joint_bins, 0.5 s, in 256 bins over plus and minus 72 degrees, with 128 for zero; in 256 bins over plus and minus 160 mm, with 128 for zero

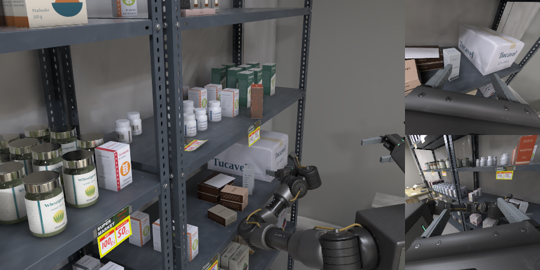R joints 84 38 -25 134 -53 11 -66, 371 -53 326, 8 99 -7, 98 -7 16, 110. L joints 67 21 -52 109 -18 -96 -107, 696 157 138, 95 20 -23, 20 -98 -3, 90. Torso joints 552. Camera -750 855 838, 92 -23 -32, -25 -97 -1

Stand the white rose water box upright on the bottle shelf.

128 128 128 128 128 128 128 255 151 125 96 96 127 117 159 209 128
